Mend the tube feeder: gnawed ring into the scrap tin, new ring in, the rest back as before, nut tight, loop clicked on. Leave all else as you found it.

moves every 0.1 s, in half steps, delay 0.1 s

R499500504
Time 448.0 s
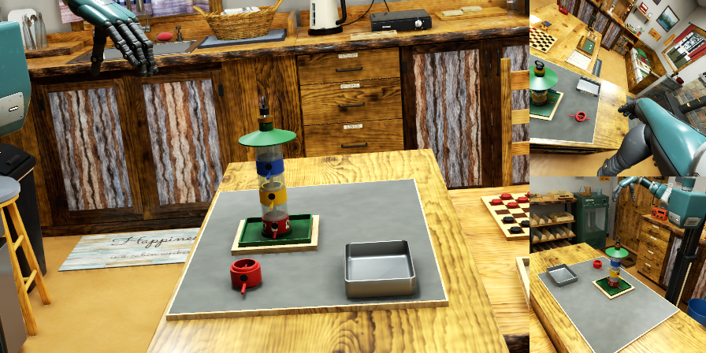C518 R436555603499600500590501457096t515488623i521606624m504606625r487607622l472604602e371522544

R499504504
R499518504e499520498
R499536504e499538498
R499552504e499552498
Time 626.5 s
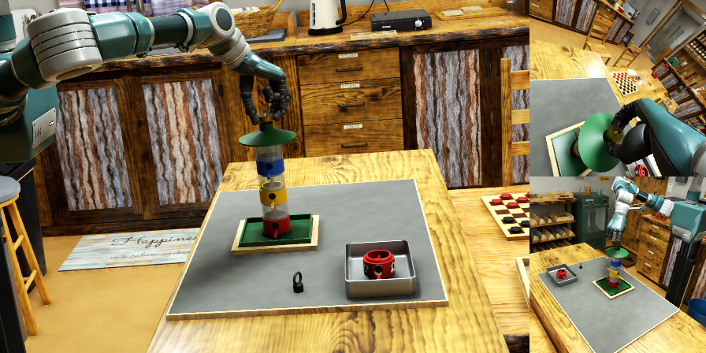C518 R493594654499600500588501547028t515525624i524569625m506567625r490540566l478539559e420537578

R498498506500590500500t503525492i499489497m500489496
R499498504500604500500r500500497l501500497
R501498502500614500500t505525492m499488496r500500497l501500498
R501498502500622500500i498490498l500500498e535464607
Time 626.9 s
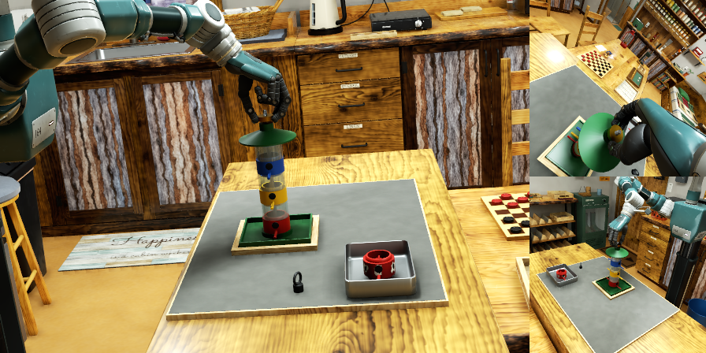C518 R493594654499600500599501486023t514528624i524566624m507566624r490540562l479539556e423527591

R501498502498624499500i498491498r500500497l500500498
R499498502498622501500t504523492i499492498m500490496l500500498
R499500502498622501500t504520494i499494498m500492497r500501497l500501498
R500500500498622501500t504516496i499495499m500493498l500501498
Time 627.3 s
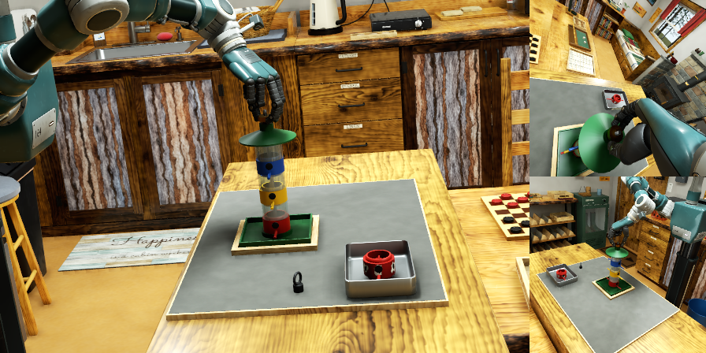C518 R493594654499600501557501418023t514528624i524566625m506566625r490540559l479539553e431525612

R499500502498622499500t503513497i499497499m500495498
R498500501500606500500t501506499i500498500m500497499l501500500
R498500501500582500500t500500499i501500500m500499500r500499501l500499501e521532553
R498500501499534502500t500499500m500500499
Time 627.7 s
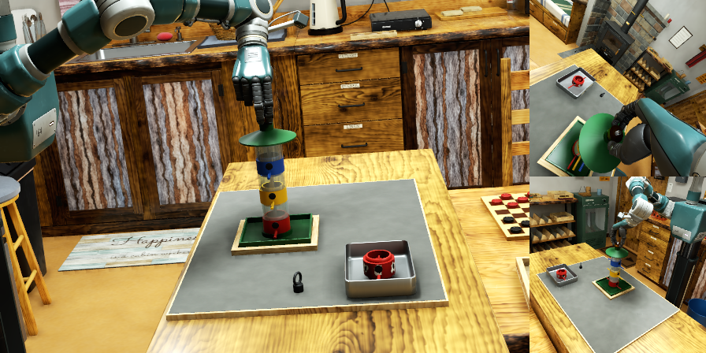C518 R493594654499600501490501400024t514527624i523567625m506567625r490541557l479540552e436531624

R498498501498482499500t500499500i500502500m500501500
R496498501500434500500t500498500i500503500m500502500
R496498501500402500500t500497500i500503500m500503500
R496498501500386500500t500497500i500501500
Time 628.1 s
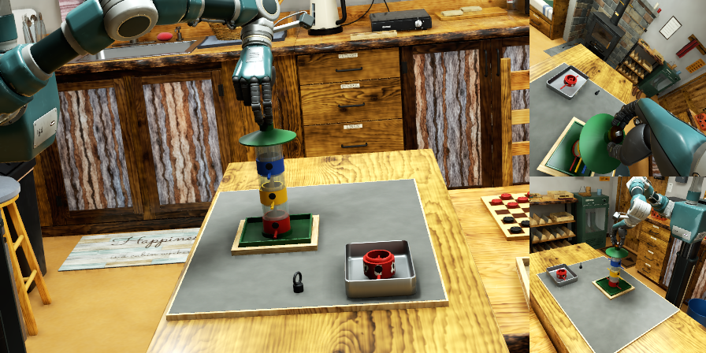C518 R493594654499600500502500400029t514524624i524569625m506569625r490540558l478539553e434528620

R498498501501382498500m500501500r500500501
R498498501501382498500t501499500i500501500r500500502l500500503e464486403
R498500501500380500500r500501505
R497498503500380500500m500501500l501500502
